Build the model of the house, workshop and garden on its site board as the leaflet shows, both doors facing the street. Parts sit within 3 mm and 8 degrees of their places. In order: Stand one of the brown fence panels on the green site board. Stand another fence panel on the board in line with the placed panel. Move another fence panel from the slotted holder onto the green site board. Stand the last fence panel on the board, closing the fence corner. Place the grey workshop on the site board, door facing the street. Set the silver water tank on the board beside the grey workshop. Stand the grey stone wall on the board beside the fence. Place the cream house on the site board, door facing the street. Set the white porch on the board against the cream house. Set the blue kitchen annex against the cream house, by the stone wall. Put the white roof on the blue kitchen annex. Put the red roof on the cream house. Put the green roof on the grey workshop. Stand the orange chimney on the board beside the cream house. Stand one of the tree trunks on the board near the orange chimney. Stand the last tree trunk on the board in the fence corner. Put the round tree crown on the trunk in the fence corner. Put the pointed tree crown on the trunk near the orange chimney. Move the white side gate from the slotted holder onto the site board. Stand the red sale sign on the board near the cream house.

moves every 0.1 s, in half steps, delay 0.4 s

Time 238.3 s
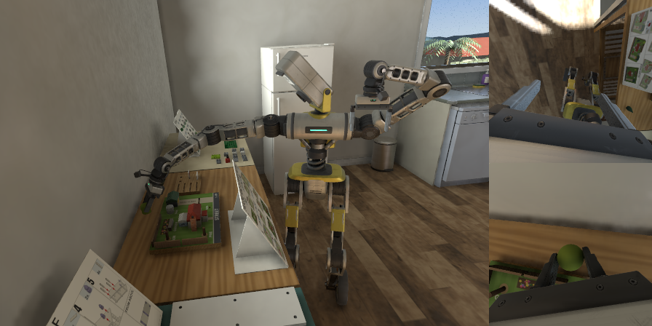C522 R383670532455586478456500590045e458607596 L615586514500600500403500524110e682550533

R567494420498490500500
R568496427500490500500
R561500440500492500500
R553504454500494500500
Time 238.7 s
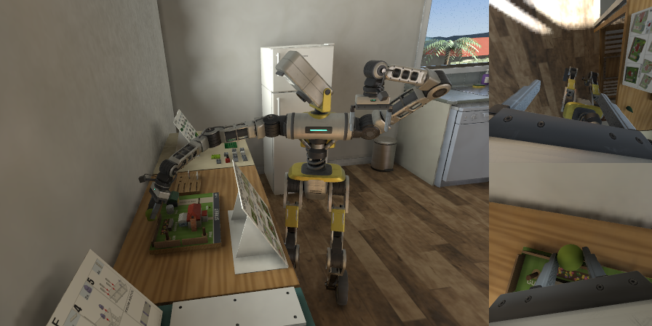C522 R396667514457586474449500586045e458608588 L615586514500600500403500524110e682550533

R536508470
R521510483
R509508494
hold
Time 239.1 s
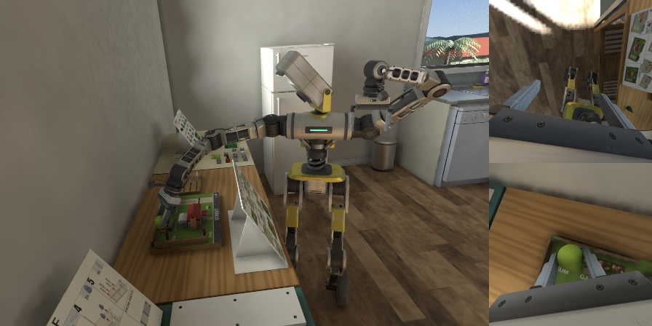C522 R410667499458586471443500582045e460609581 L616586514500600500403500524110e682550533

hold
hold
R500510502
R500518502500500498500
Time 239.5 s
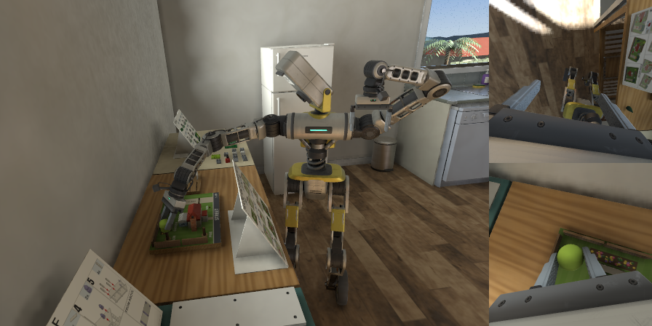C522 R414668496459586471442500582045e460610579 L615586514500600500403500524110e682550533

R500518500
R500514498
R500512498
R498512500
R498510502
